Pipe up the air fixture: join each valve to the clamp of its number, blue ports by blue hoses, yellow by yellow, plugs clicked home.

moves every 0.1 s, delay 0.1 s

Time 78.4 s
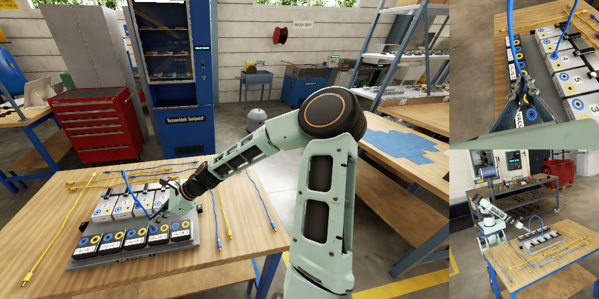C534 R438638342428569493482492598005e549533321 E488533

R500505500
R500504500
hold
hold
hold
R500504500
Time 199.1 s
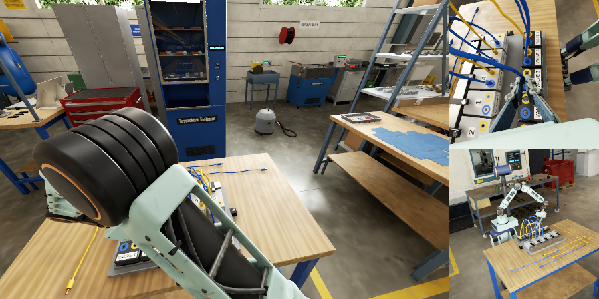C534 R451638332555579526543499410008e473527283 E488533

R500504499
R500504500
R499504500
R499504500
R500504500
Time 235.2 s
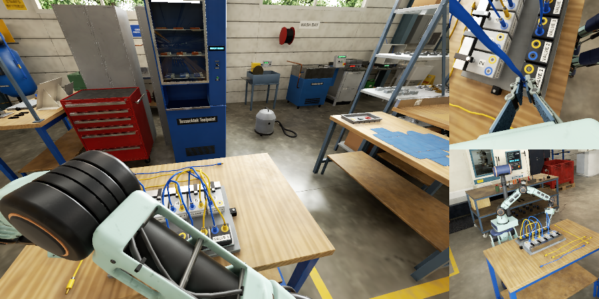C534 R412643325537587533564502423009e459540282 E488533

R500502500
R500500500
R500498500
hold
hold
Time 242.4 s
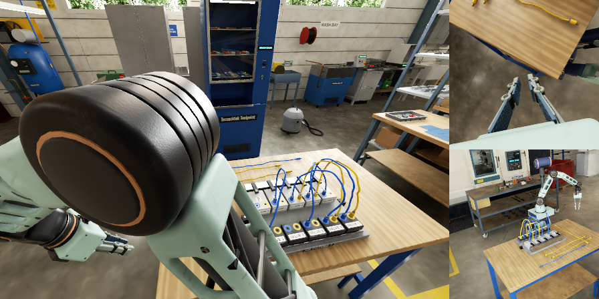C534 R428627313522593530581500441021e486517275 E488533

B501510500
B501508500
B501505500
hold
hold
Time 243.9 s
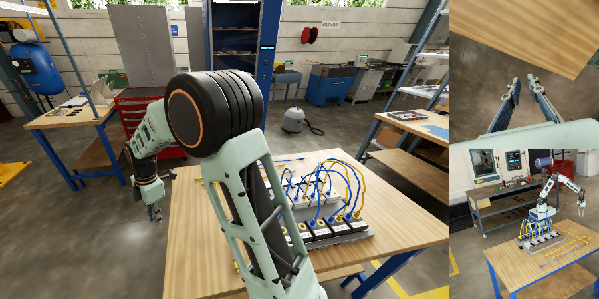C534 R440637345492599490575500434021e497519298 E488533

R540513543488489509500
R544508540490486507500
R548504537492484505500
R550501534494482503500
R552499532496480502500
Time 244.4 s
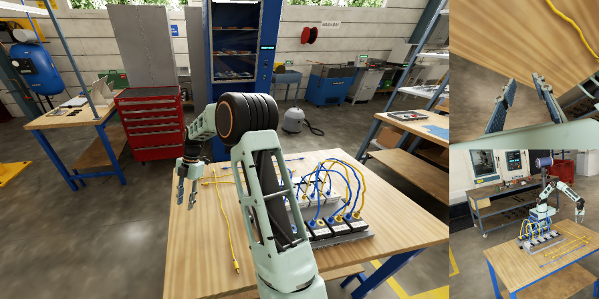C534 R466642369484592466590500457044e511534325 E488533

R554498531497478501500
R554496529497477500500
R554495528497477499500
R554495527498476499500
R556495526498475499500
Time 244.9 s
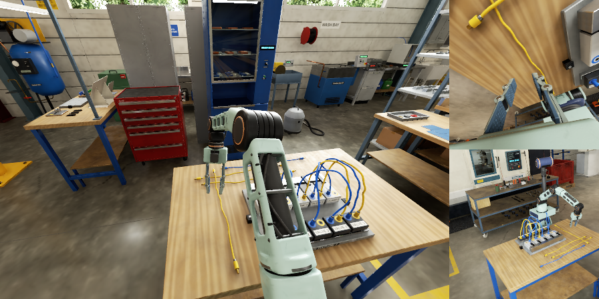C534 R493640383497590457600500494044e518545334 E488533

R556494526498475499500
R555495526499474499500
R557495526499473499500
R557495526498473498500
R556497526497472497500
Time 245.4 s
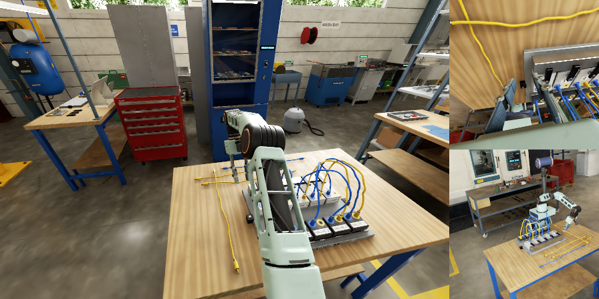C534 R527636399521589459589501546044e524559343 E488533

R555499527497472496500
R556500528497471496500
R555502529496471495500
R554505531496471493500
R553509533496471491500
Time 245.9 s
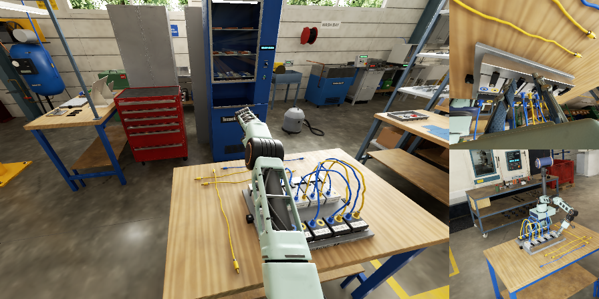C534 R558637414546583470554501584044e527573347 E488533

R552511534497470489500
R552515536497470488500
R548518535498472488500
R542524533500474488500e509496499
R533525527501478489500
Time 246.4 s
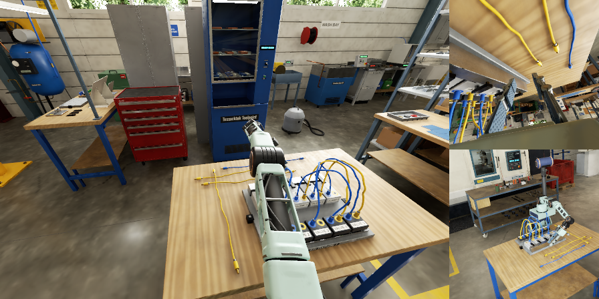C534 R586646431571570496506501600044e532578348 E488533

R520522518501486493500
R508518510501492496500
R502510505
hold
R499501501
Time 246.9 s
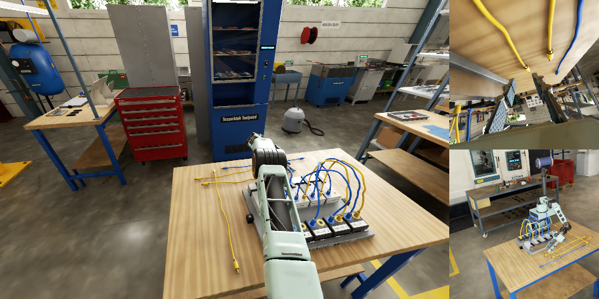C534 R592654436576564506492500600044e532579349 E488533

hold
hold
hold
R500507502500495500492
R501514503500490500482
R502517503500488500500
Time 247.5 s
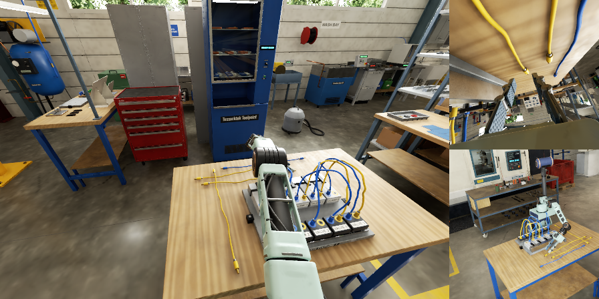C534 R591656436576564510487500599041e532578349 E488533

R501517503500489500500
R501513502500493500500
R500509501
hold
R500502500
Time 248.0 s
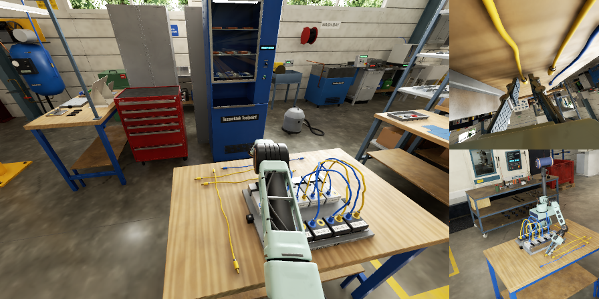C534 R592662437574564520474500596026e532574348 E488533

R500502500500500501485
hold
R500502501
hold
R501501501
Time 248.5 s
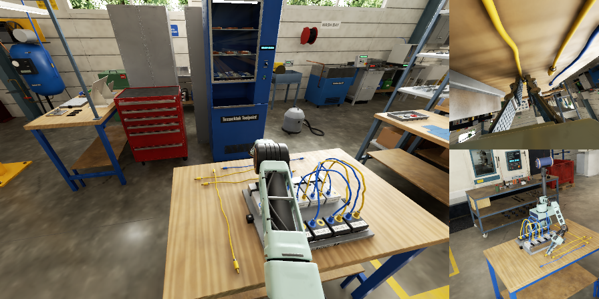C534 R592663437574564520474500596011e533574348 E488533

R503501501
R505501501
R505501501
hold
R501501500
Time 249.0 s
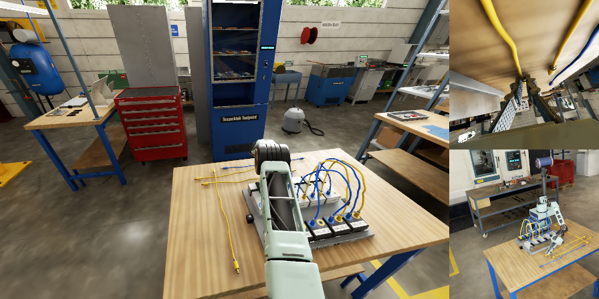C534 R594663438574565520474500596011e534575348 E488533

R501501500500500500489
hold
hold
hold
hold
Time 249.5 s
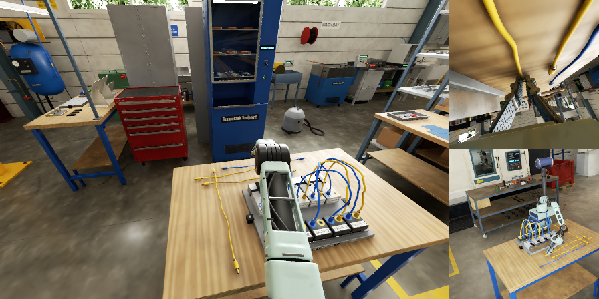C534 R594663438574564520474500596009e534575348 E488533

hold
R501492500
R503482499500500501500
R510467493498500507500
R518457485496501513500
R526454478495502518500
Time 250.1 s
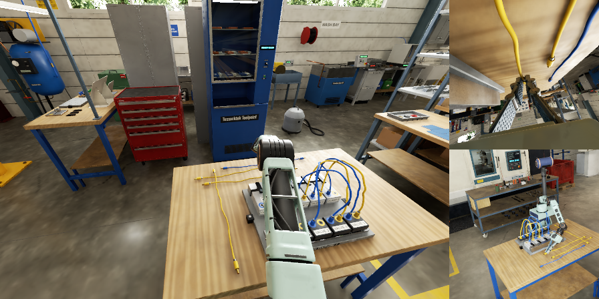C534 R597653435569569519474500596009e540563343 E488533

R531459473494503522500
R535465469494506523500
R538469465495509523500
R537478460496513522500
R535486457498518521500
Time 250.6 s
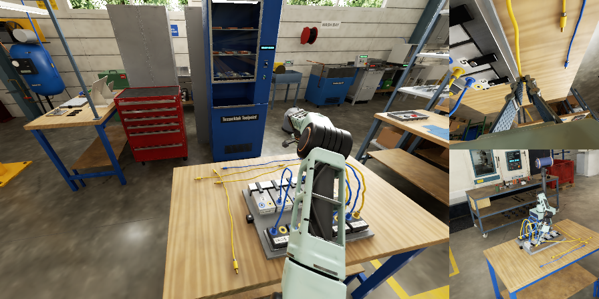C534 R612634421541591508482500598009e560554333 E488533

R531493458499521521500
R525496462500522522500
R519498467502521523500
R515497470504519524500
R512497473506517525500
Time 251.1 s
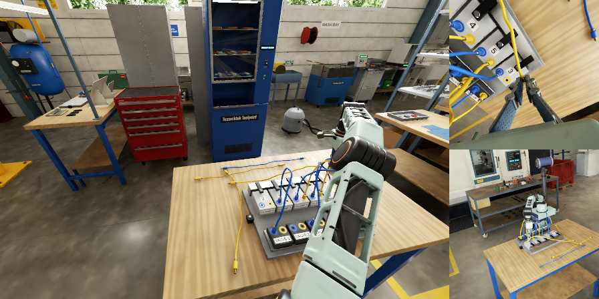C534 R627629399498600501523499597009e583564324 E488533

R510498475508516525500
R508500476509516525500
R506502477511515524500
R502509482511513521500
R499513487510511517500
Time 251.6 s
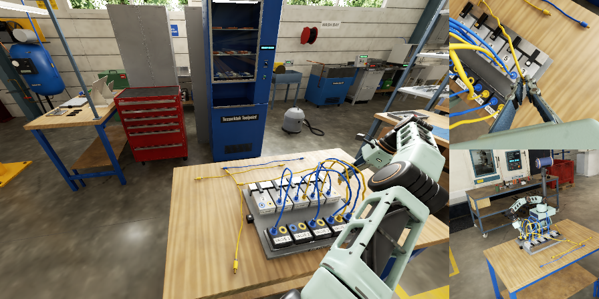C534 R632628387461589522548500588009e597567310 E488533

R497515494507507511500
R497513498
R498509501
hold
hold
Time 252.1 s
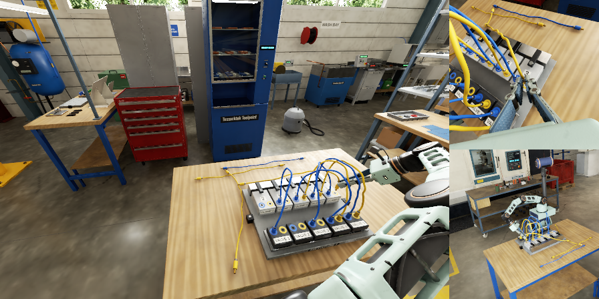C534 R630635384449579536557500582009e604567299 E488533

hold
R500501500
hold
hold
hold
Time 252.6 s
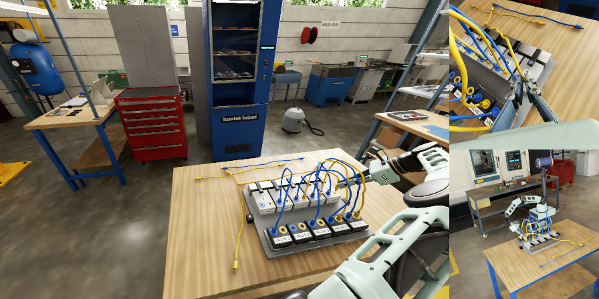C534 R630635384450579535557500582009e604567299 E488533

R500505499500500502500
R501509498501500504500
R501509499
R500505500
R499504500
